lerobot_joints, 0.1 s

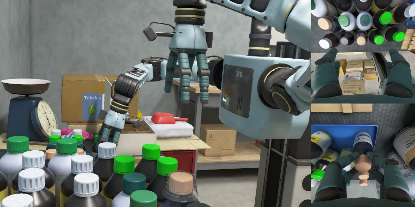R joints 89 39 -96 107 70 -76 -20, 508 -112 882, 31 1 -95, -4 100 0, 13, tips 19 -14 130, 19 14 130, -19 14 130, -19 -14 131. L joints 144 66 -110 111 -59 110 -43, 372 289 1136, 0 0 -100, 0 -100 0, 112, tips 19 66 131, 19 -66 131, -19 -66 131, -19 66 131. Torso joints 650. Base. Camera 570 913 1226, -21 -96 -18, -98 21 6
{"right_j1.pos": 88.6, "right_j2.pos": 39.0, "right_j3.pos": -96.5, "right_j4.pos": 107.5, "right_j5.pos": 69.6, "right_j6.pos": -76.3, "right_j7.pos": -20.4, "right_grip.pos": 11, "right_thumb_x.pos": 19.3, "right_thumb_y.pos": -14.5, "right_thumb_z.pos": 129.8, "right_index_x.pos": 18.6, "right_index_y.pos": 14.3, "right_index_z.pos": 130.2, "right_middle_x.pos": -18.6, "right_middle_y.pos": 13.7, "right_middle_z.pos": 130.2, "right_ring_x.pos": -18.6, "right_ring_y.pos": -14.1, "right_ring_z.pos": 130.5, "left_j1.pos": 143.9, "left_j2.pos": 66.2, "left_j3.pos": -110.4, "left_j4.pos": 111.2, "left_j5.pos": -59.4, "left_j6.pos": 109.7, "left_j7.pos": -43.5, "left_grip.pos": 100, "left_thumb_x.pos": 18.6, "left_thumb_y.pos": 66.1, "left_thumb_z.pos": 131.0, "left_index_x.pos": 18.6, "left_index_y.pos": -66.1, "left_index_z.pos": 131.0, "left_middle_x.pos": -18.6, "left_middle_y.pos": -66.1, "left_middle_z.pos": 131.0, "left_ring_x.pos": -18.6, "left_ring_y.pos": 66.1, "left_ring_z.pos": 131.0, "t1.pos": 650.5, "forward.pos": 0.0, "left.pos": 0.0, "turn_left.pos": 0.0}

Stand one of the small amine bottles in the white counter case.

{"right_j1.pos": 92.6, "right_j2.pos": 43.0, "right_j3.pos": -94.7, "right_j4.pos": 111.4, "right_j5.pos": 73.8, "right_j6.pos": -79.2, "right_j7.pos": -21.7, "right_grip.pos": 0, "right_thumb_x.pos": 18.3, "right_thumb_y.pos": -8.0, "right_thumb_z.pos": 127.3, "right_index_x.pos": 18.6, "right_index_y.pos": 1.3, "right_index_z.pos": 124.7, "right_middle_x.pos": -18.6, "right_middle_y.pos": 1.7, "right_middle_z.pos": 125.7, "right_ring_x.pos": -18.6, "right_ring_y.pos": -1.1, "right_ring_z.pos": 125.0, "left_j1.pos": 143.8, "left_j2.pos": 66.5, "left_j3.pos": -110.5, "left_j4.pos": 111.7, "left_j5.pos": -59.5, "left_j6.pos": 109.5, "left_j7.pos": -43.3, "left_grip.pos": 100, "left_thumb_x.pos": 18.6, "left_thumb_y.pos": 66.1, "left_thumb_z.pos": 131.0, "left_index_x.pos": 18.6, "left_index_y.pos": -66.1, "left_index_z.pos": 131.1, "left_middle_x.pos": -18.6, "left_middle_y.pos": -66.1, "left_middle_z.pos": 131.0, "left_ring_x.pos": -18.6, "left_ring_y.pos": 66.1, "left_ring_z.pos": 131.0, "t1.pos": 653.1, "forward.pos": 0.0, "left.pos": 0.0, "turn_left.pos": 0.0}
